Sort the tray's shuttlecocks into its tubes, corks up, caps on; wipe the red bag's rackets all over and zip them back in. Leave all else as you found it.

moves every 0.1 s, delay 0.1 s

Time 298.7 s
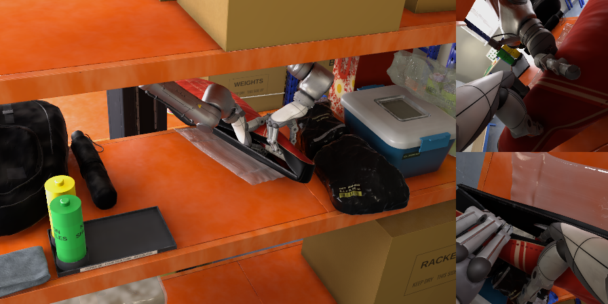C534 R547737632593516534489598484104t508485631i514610635m503614636r488616631e429661611 L550734610503598483593503537030t512489634i525441637m507446637r489442631e558693710

R507506504500506502500 L499508503t502479498i499509497m500506497
R505507504500501503500 L499509503t503478498
R503508504500495505500 L498510502t502479498
R501508504501491505500 L498511503t502479498
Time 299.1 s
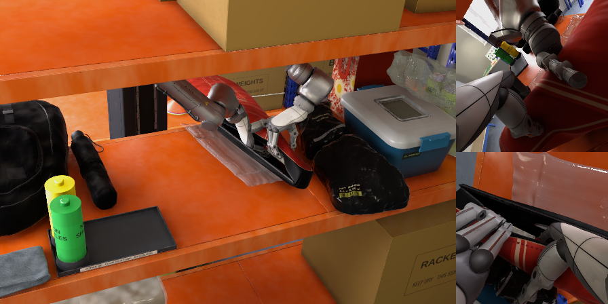C534 R550740633594518528485598486104t508485631i514610635m503614636r488616631e436656614 L550738610504598483593503537028t512490634i525444636m507448636r489442631e558696710

R500508504501489505500 L498511503t502479498
R500506504501491504500 L498511503t502479498
R501503503500494503500 Lt502480498
R501501502 Lt502480498i499505498m499504498
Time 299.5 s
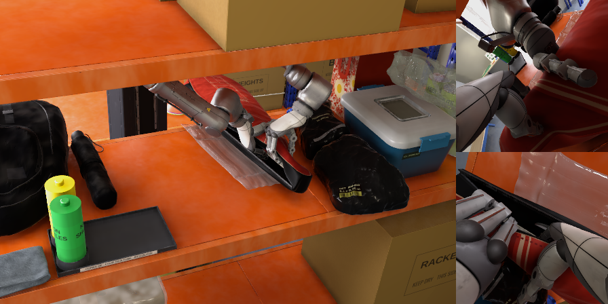C534 R550743634589523540481597486104t508485631i514609635m503613636r488616631e435663612 L550742610504598483593503537027t512489634i525444635m507448636r489442631e558698710

Lt502480498
Lt502481498
Lt502480498
R500500501 L499503503t502480498
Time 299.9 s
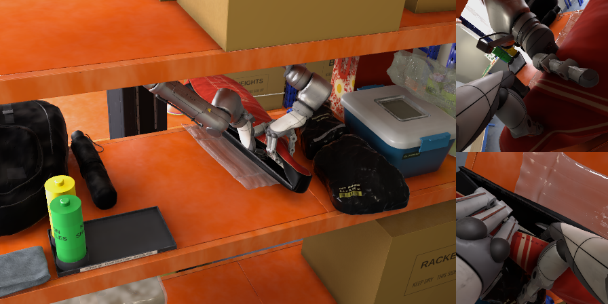C534 R550743635588524541481597486104t508485631i514609635m503613636r488616631e436664612 L550742610504598483593503537026t512489634i525445635m507448636r489442631e558698710

R499503501501499500500 L499506503t502480498
R497506500501498500500 L499510503t502480498
R496508499501498500500 L499512503t502480498
R496508499502498500500 L500513503t502480498
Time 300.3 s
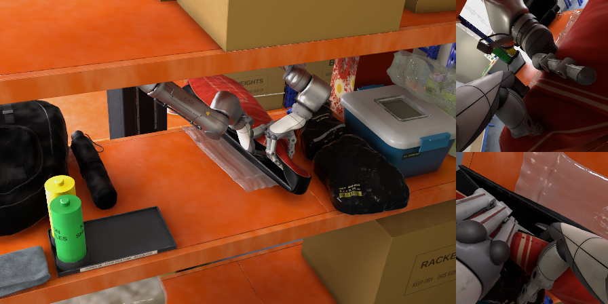C534 R549745635588522542482597487104t508485631i514608635m503612636r488616631e434666611 L550744610504598483593503537026t512488634i525444635m507447636r489441632e557699710

R496508499502498500500 L500513503t502480498i499506498
R496507499502498500500 L500513504t502479498m499506497
R496504500 Lt502478498
L501506504t503475497i498508497
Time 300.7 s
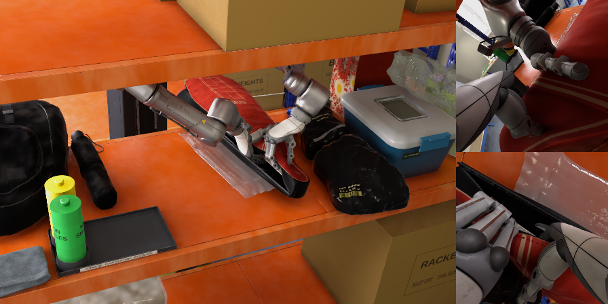C534 R548748634587520545483598490104t508485631i514608635m503612637r488616631e432672609 L549747610505598483593502537029t512490634i525443636m507446637r489439632e557701710

Lt503473497i498509496m500507496
Lt503472496i498510496m500508496
Lt503472496
Lt503472496
Lt503473497
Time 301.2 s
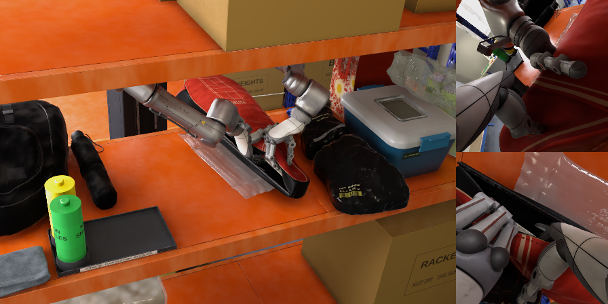C534 R548748634587519545483598490104t508485631i514608635m503612637r488616631e431673609 L550748610505598483593502537026t512488634i525444635m508447636r489439632e557701710

R498501502 Lt503475497
R496501506 L500503503t503476497i499508497m498506497
R493501510 L501501503t502477498i499507498
R491501513 L501500503t502479498i499506498
R491501513 L501499503t502480498i498506498m500505497
